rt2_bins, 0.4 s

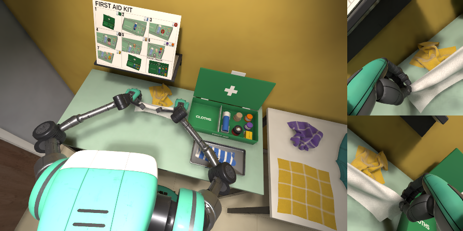R 580 -73 137, 15 1 -99, 99 6 15, 0, tips 16 43 122, 20 57 124, 4 56 125, -12 52 122, -28 54 110. L 578 172 138, 16 0 -99, -99 5 -16, 0, tips 17 -44 122, 21 -57 126, 4 -51 124, -13 -50 121, -27 -51 109. Base. Camera 53 -128 1019, 48 7 -87, 24 -97 5

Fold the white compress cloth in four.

0 104 128 113 129 104 128 255 128 128 128 128 128 128 128 128 128 128 128 128 128 128 128 105 128 113 126 104 128 255 128 128 128 128 128 128 128 128 128 128 128 128 128 128 128 128 128 128
